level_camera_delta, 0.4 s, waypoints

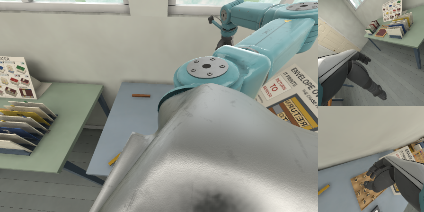R 312 373 634, -31 94 -14, 86 34 38, 17, tips 16 32 123, 23 63 125, 6 65 124. L -468 307 -235, 0 100 0, 94 0 -34, 96, tips 15 12 123, 21 -106 124, 4 -106 125. Base. Head -70 51. Camera 686, 0 77 63, 100 0 0

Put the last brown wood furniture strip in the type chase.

R400550540505470492506t499496501i501503500m500502501 L500499499 B499500500
